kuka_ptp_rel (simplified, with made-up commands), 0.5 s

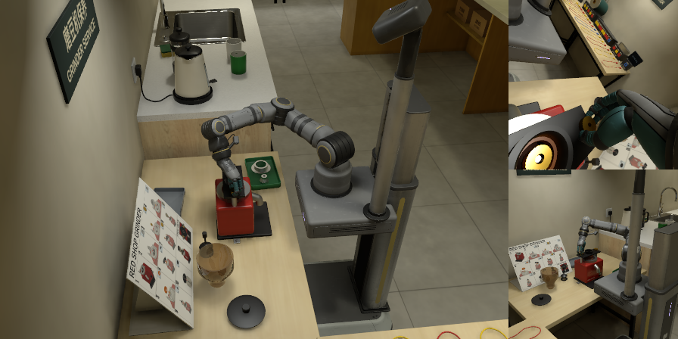R joints 58 83 102 100 -47 87 -69, 414 72 218, 0 0 -100, -42 91 0, 20, tips 13 22 104, 20 55 105, 4 54 105. Torso joints 507. Base. Camera 433 1270 1252, -6 -78 -62, -100 8 -1

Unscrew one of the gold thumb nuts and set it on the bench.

PTP_REL {A1 -19.13, A2 -15.57, A3 -16.52, A4 -12.13, A5 2.52, A6 20.65, A7 -57.35}
GRIP(5.0)
